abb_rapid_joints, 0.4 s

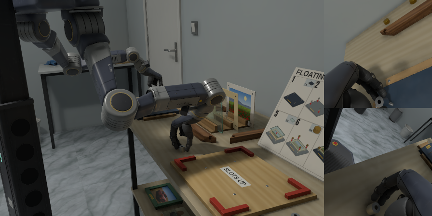R joints 95 46 -81 79 79 -103 -110, 308 -393 20, 0 0 -100, -8 100 0, 25, tips 15 26 124, 24 66 125, 6 66 125, -10 40 66, -21 39 60. L joints 27 54 -67 66 35 -58 22, 646 135 70, 0 0 -100, -98 20 0, 14, tips 14 -30 125, 23 -58 126, 6 -60 125, -10 -43 56, -22 -42 51. Torso joints 632. Base. Camera -407 -1115 463, 63 72 -28, 74 -67 -5
T_ROB_R: MoveAbsJ [95.0,45.6,-80.9,78.9,79.5,-103.0,-110.0], vmax, fine, tool0;
T_ROB_R: g_MoveTo 24.9;
T_ROB_R: Set_thumb [15.3,25.9,124.2];
T_ROB_R: Set_index [23.5,65.6,125.4];
T_ROB_R: Set_middle [6.0,65.9,125.1];
T_ROB_R: Set_ring [-9.9,40.0,66.0];
T_ROB_R: Set_little [-21.0,38.7,59.9];
T_ROB_L: MoveAbsJ [27.2,54.1,-67.0,65.8,35.1,-57.8,22.0], vmax, fine, tool0;
T_ROB_L: g_MoveTo 14.3;
T_ROB_L: Set_thumb [13.8,-29.7,124.5];
T_ROB_L: Set_index [23.2,-58.0,125.7];
T_ROB_L: Set_middle [5.6,-59.8,125.2];
T_ROB_L: Set_ring [-10.5,-43.2,55.7];
T_ROB_L: Set_little [-22.1,-41.9,50.9];
Set_torso [632.4];
Set_base [0.0,0.0,0.0];

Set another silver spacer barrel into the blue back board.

T_ROB_R: MoveAbsJ [94.9,45.5,-81.0,78.5,79.3,-102.7,-110.3], vmax, fine, tool0;
T_ROB_R: g_MoveTo 13.8;
T_ROB_R: Set_thumb [15.4,31.1,124.2];
T_ROB_R: Set_index [23.6,57.9,125.4];
T_ROB_R: Set_middle [6.0,58.9,125.1];
T_ROB_R: Set_ring [-9.9,40.1,65.7];
T_ROB_R: Set_little [-20.8,38.6,59.9];
T_ROB_L: MoveAbsJ [43.6,50.1,-69.0,85.7,33.8,-68.7,22.2], vmax, fine, tool0;
T_ROB_L: g_MoveTo 40.1;
T_ROB_L: Set_thumb [14.7,-19.6,124.6];
T_ROB_L: Set_index [23.1,-74.7,125.7];
T_ROB_L: Set_middle [5.6,-73.8,125.2];
T_ROB_L: Set_ring [-10.4,-41.1,62.9];
T_ROB_L: Set_little [-21.4,-39.5,56.6];
Set_torso [633.7];
